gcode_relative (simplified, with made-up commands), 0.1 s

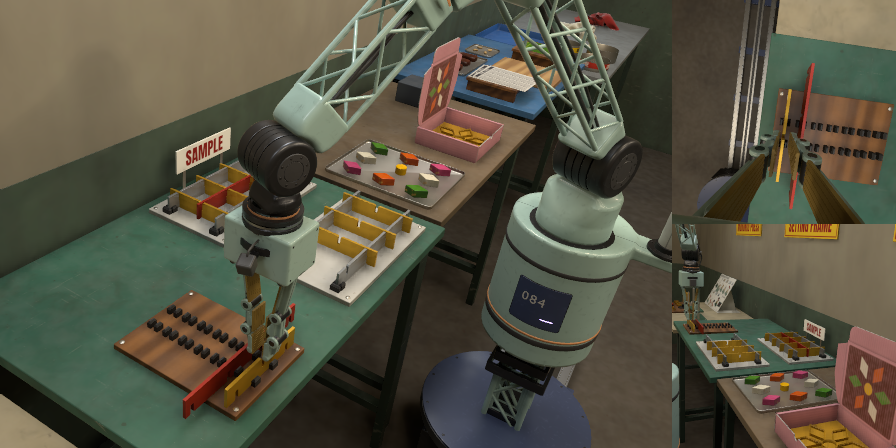R 792 -335 903, 0 0 -100, 0 -100 0, 18. Base. Camera 1462 109 1635, -76 -39 -52, -51 85 12

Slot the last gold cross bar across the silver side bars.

G91 G1 X0.4 Y0.2 Z-3.1
